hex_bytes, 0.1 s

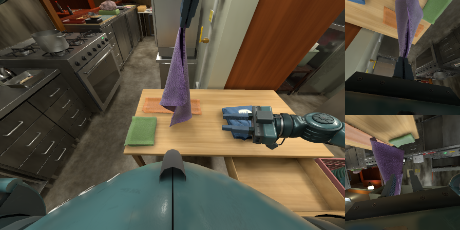R 183 309 239, -89 32 33, -32 10 -94, 36. L 32 61 370, -12 83 54, -99 -5 -14, 3. Base. Head 0 49. Camera 1349, 0 75 66, 100 0 0

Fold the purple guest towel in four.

800800800800800800AC0800800800800800800FFF800800800800800
